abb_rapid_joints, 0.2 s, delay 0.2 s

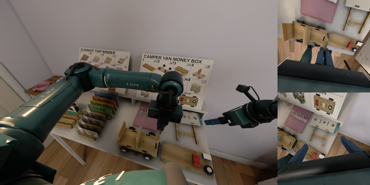R joints 99 69 -104 118 -97 53 14, 474 -236 201, 40 31 -86, 61 -79 -1, 110. L joints 87 17 -86 108 -91 94 93, 362 3 198, -2 1 -100, 3 -100 -1, 5. Torso joints 387. Base. Head 16 39. Camera 112 24 567, 75 22 -62, 28 -96 0
T_ROB_R: MoveAbsJ [98.8,68.8,-104.4,117.8,-96.6,53.3,13.6], vmax, fine, tool0;
T_ROB_R: g_MoveTo 109.6;
T_ROB_L: MoveAbsJ [86.8,17.0,-86.0,108.5,-90.9,94.4,92.9], vmax, fine, tool0;
T_ROB_L: g_MoveTo 4.7;
Set_torso [386.9];
Set_base [0.0,0.0,0.0];
Set_head [16.2,38.6];

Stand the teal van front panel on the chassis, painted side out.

T_ROB_L: MoveAbsJ [80.7,17.6,-91.5,107.8,-98.9,88.9,91.9], vmax, fine, tool0;
T_ROB_L: g_MoveTo 0.0;
Set_base [-0.2,0.0,0.0];
Set_head [16.2,38.7];
